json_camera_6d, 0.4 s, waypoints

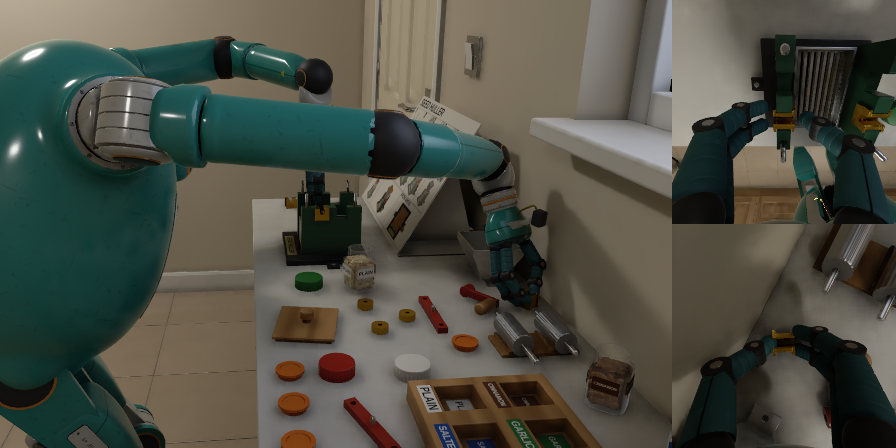R 319 117 1072, 26 96 -9, -80 17 -58, 16, tips 0 -17 144, 12 17 146, -12 17 146. L -40 -63 1326, 1 95 31, 9 30 -95, 34, tips 0 26 145, 12 -25 146, -12 -25 147. Base. Camera 1284, 2 -95 -32
{"right": {"position": [0.319, 0.117, 1.072], "rotation": [0.540, -0.221, -0.812, -0.800, 0.167, -0.577], "gripper": 0.016, "thumb": [0.000, -0.017, 0.144], "index": [0.012, 0.017, 0.146], "middle": [-0.012, 0.017, 0.146]}, "left": {"position": [-0.040, -0.063, 1.326], "rotation": [0.996, -0.037, 0.084, 0.091, 0.304, -0.948], "gripper": 0.034, "thumb": [0.000, 0.026, 0.145], "index": [0.012, -0.025, 0.146], "middle": [-0.012, -0.025, 0.147]}, "base": [0.000, 0.000, 0.000]}

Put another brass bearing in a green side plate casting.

{"right": {"position": [0.295, 0.074, 1.071], "rotation": [0.577, -0.220, -0.787, -0.768, 0.182, -0.614], "gripper": 0.001, "thumb": [0.000, 0.002, 0.136], "index": [0.012, 0.001, 0.139], "middle": [-0.012, 0.002, 0.140]}, "left": {"position": [-0.040, -0.101, 1.317], "rotation": [0.995, -0.041, 0.096, 0.104, 0.304, -0.947], "gripper": 0.036, "thumb": [0.000, 0.028, 0.146], "index": [0.012, -0.027, 0.146], "middle": [-0.012, -0.027, 0.146]}, "base": [0.000, 0.000, 0.000]}
